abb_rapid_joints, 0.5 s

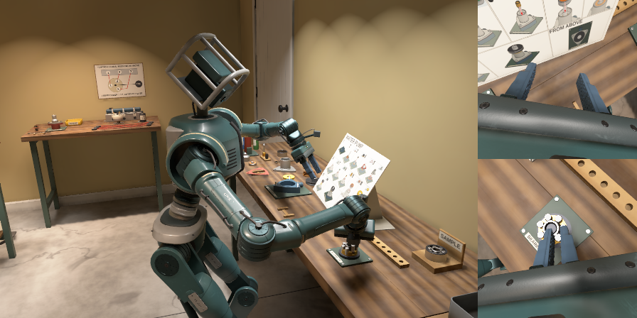R joints 55 48 -58 89 -86 69 -49, 520 -173 62, 11 58 -81, 98 -19 0, 11. L joints 62 62 -57 134 -118 82 45, 429 190 164, 51 -19 -84, -37 -93 -1, 63. Torso joints 377. Base. Camera 302 -1280 676, -11 95 -29, 99 11 -3
T_ROB_R: MoveAbsJ [55.4,47.6,-58.0,89.0,-86.0,69.1,-49.1], vmax, fine, tool0;
T_ROB_R: g_MoveTo 10.9;
T_ROB_L: MoveAbsJ [61.8,61.5,-57.0,134.4,-118.1,81.8,45.4], vmax, fine, tool0;
T_ROB_L: g_MoveTo 63.3;
Set_torso [377.0];
Set_base [0.0,0.0,0.0];

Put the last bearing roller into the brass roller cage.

T_ROB_R: MoveAbsJ [55.0,47.5,-58.2,88.6,-86.2,68.6,-49.5], vmax, fine, tool0;
T_ROB_R: g_MoveTo 7.7;
T_ROB_L: MoveAbsJ [61.6,62.0,-56.9,134.6,-118.1,81.7,45.7], vmax, fine, tool0;
Set_base [0.0,0.2,0.0];
